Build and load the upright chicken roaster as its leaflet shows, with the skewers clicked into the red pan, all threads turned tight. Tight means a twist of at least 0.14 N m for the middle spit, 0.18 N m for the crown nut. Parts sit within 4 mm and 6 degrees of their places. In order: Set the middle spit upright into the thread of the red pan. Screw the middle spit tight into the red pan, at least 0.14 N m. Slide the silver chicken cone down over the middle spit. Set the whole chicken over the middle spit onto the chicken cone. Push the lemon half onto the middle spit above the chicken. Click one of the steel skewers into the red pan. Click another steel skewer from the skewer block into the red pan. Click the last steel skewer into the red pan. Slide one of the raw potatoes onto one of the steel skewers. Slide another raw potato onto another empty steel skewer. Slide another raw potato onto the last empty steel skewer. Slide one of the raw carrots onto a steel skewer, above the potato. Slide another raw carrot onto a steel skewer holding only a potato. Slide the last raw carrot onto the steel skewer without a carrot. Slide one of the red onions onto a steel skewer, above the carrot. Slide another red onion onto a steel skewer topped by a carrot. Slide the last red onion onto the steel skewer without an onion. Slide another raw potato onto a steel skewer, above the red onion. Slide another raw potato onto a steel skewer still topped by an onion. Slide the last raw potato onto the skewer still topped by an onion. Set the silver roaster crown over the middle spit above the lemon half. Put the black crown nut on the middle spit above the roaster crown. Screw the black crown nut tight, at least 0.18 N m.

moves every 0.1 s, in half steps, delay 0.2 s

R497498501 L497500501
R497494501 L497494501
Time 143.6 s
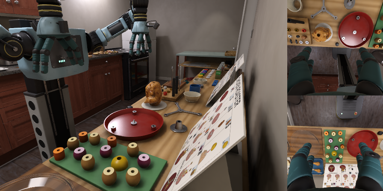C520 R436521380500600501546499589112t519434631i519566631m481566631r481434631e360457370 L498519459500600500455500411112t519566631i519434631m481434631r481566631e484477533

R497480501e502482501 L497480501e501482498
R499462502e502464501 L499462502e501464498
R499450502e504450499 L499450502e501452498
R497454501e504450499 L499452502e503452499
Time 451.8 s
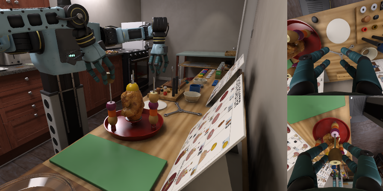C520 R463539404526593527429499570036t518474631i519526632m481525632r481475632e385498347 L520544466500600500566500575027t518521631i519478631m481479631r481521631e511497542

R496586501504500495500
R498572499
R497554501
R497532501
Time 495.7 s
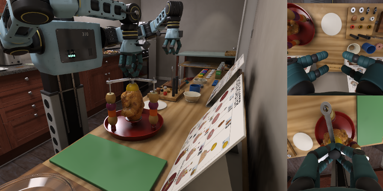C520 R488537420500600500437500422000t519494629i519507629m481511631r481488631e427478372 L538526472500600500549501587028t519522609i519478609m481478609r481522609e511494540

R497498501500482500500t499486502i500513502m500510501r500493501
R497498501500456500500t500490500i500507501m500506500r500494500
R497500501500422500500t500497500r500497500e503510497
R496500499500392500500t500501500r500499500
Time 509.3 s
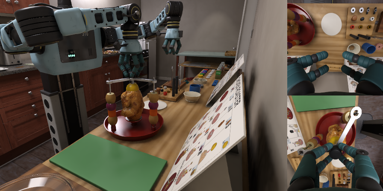C520 R488537420500600499417501555009t519489631i519514630m481517631r481486631e431494370 L538526472500600500549501587028t519522609i519478609m481478609r481522609e511494541

R496500501500556500500t500504501i500496501r500506500
R496500501501588498500t500504501r500506500
R496500499503612499500t500503500i500496500r500507499
R496500499502626501500r500505499e501494503
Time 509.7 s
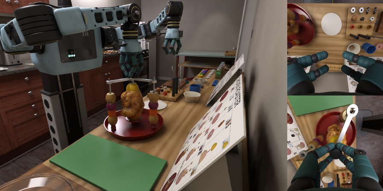C520 R488537420500600499430501571001t519493632i519510631m481518631r481489632e431493370 L538526472500600500549501587028t519522609i519478609m481478609r481522609e511494541

R496500501502630501500t500508496i500489495m500489496r500512494
R496500501500632500500t500514493i500480490m500480492r500520489
R497500501501632498500t499517491i500474486m500476489r500526485e499488502
R497500501501632498500i500475486
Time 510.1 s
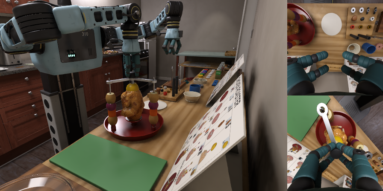C520 R488537419500600500495500600000t519496631i519509631m481514630r481492632e430492370 L538526472500600500549501587028t519522609i519478609m481478609r481522609e511494541

R498498499501632498500
R498498499500634500500e497488501
R499498497500634500500
R499498497501634498500
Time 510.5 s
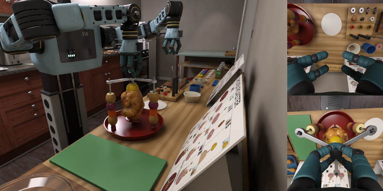C520 R488537420499600500567501574000t520498630i519507631m481511629r481494631e430490370 L538526473500600500549501587028t519522609i519478609m481478609r481522609e511494541

R499498497501632498500e497486501
R499498496501632498500
R499498496501630498500
R500498494501612498500
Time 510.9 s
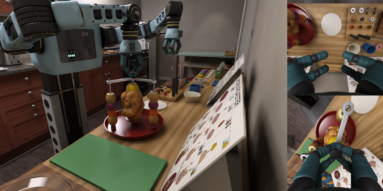C520 R488537420499600500600501505000t520498630i519507631m481511629r481494631e430487371 L538526473500600499549501587028t519522609i519478609m481478609r481522609e511494540

R500498494501588498500e497486501
R500498494501554498500
hold
hold
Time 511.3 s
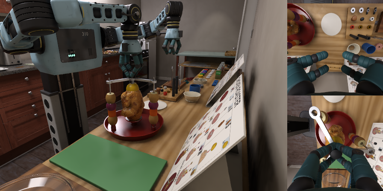C520 R488537420499600501584501446000t520497630i519506630m481511629r481495631e429486370 L538526473500600499549501587028t519522609i519478609m481478609r481522609e511493540

R498498493498504499500
hold
hold
hold
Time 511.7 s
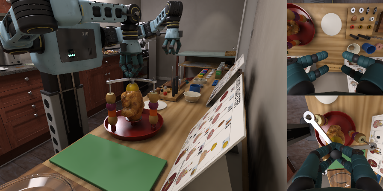C520 R488537420499600501581501441000t520498630i519506630m481511629r481495631e429485371 L538526473500600499549501587028t519522609i519478609m481478609r481522609e511493540

hold
R498498493501524498500
R498498493501546498500
R498498493501558498500
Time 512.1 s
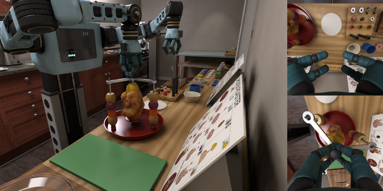C520 R488537420499600500579501439000t521499630i519506631m481510629r481495631e429485371 L538526473500600499549501587028t519522609i519478609m481478609r481522609e511493540

R498498493501554498500
R498498493501538498500
hold
hold
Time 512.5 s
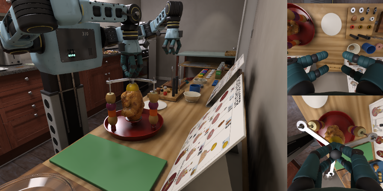C520 R488537420500600501559501419000t521498630i519506631m481510629r481495630e429485371 L538526473500600499549501587028t519522609i519478609m481478609r481522609e511493540

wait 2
Rt499510494i500482490m500486493r500517490
Rt499490501i500504499m500505500r500495499
R496496492t498467503i500530502m500527503r500469502
Rt499465502i500540501m500535502r500460501
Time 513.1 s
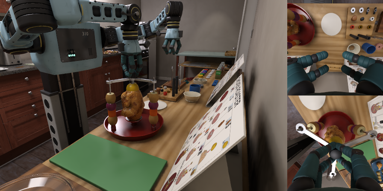C520 R488537420500600501557501418000t521495630i519506630m481511629r481495630e429485370 L538526473500600499549501587028t519522609i519478609m481478609r481522609e511493540

Rt498470499i500547500m500530501r500455500
R496498501t499484498i500526498m500516499r500475498
Ri500508499r500492499
hold
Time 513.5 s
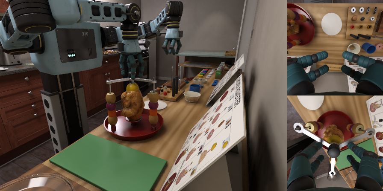C520 R488537419500600501555501417073t519457632i519546631m481544631r481454631e428485370 L538526472500600500549500587028t519522609i519478609m481478609r481522609e511493540

Ri500498500r500502500
hold
R494482498i500499500r500501500
R496450499
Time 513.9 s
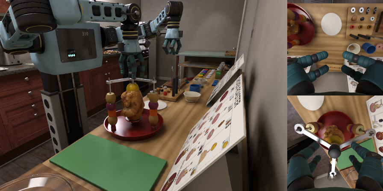C520 R488537420500600501555500417076t519454631i519546631m481546631r481454631e429485370 L538526472500600500549501587028t519522609i519478609m481478609r481522609e511493541

R485428482500486500500
R467424454500462500500e466472477
R441442420499432502500
R422466390499408502500
